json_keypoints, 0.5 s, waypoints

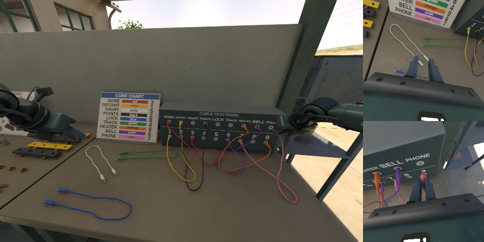R 663 -362 172, 65 -1 -76, -1 -100 0, 11. L 445 411 232, 61 -2 -79, -1 -100 1, 26. Base. Camera 121 11 465, 90 11 -43, 12 -99 0
{"right": {"points": [584.6, -360.4, 263.2, 663.1, -346.3, 172.2, 662.8, -376.8, 172.4]}, "left": {"points": [372.5, 412.5, 326.9, 445.3, 387.8, 232.0, 445.6, 433.3, 231.4]}, "base": [0.0, 0.0, 0.000]}

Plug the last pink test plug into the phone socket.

{"right": {"points": [604.1, -360.5, 264.2, 682.6, -351.6, 173.4, 682.5, -371.6, 173.5]}, "left": {"points": [372.5, 412.6, 326.9, 445.3, 387.8, 232.0, 445.7, 433.4, 231.3]}, "base": [0.1, 0.0, 0.000]}
